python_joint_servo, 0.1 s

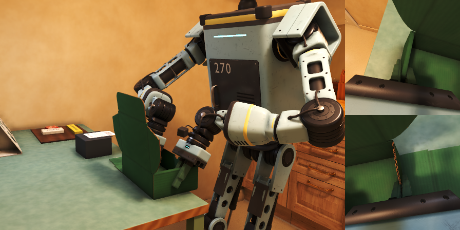R joints 61 22 -84 99 28 -81 79, 444 -56 818, 42 0 -91, 1 -100 1, 3. L joints 50 40 -74 113 15 -75 74, 447 168 838, 57 -1 -82, 1 -100 2, 9. Torso joints 505. Base. Camera 923 894 1205, -53 -83 -19, -84 54 2
right.servo_j([1.064, 0.378, -1.471, 1.727, 0.486, -1.416, 1.374])
right.gripper.move(0.003)
left.servo_j([0.874, 0.704, -1.289, 1.974, 0.268, -1.308, 1.299])
left.gripper.move(0.009)
torso.move(0.505)
base.move(0.000, 0.000, 0.000)

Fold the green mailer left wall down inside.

right.servo_j([1.054, 0.382, -1.479, 1.711, 0.488, -1.377, 1.355])
right.gripper.move(0.000)
left.servo_j([0.877, 0.695, -1.304, 1.939, 0.254, -1.288, 1.318])
left.gripper.move(0.008)
torso.move(0.504)
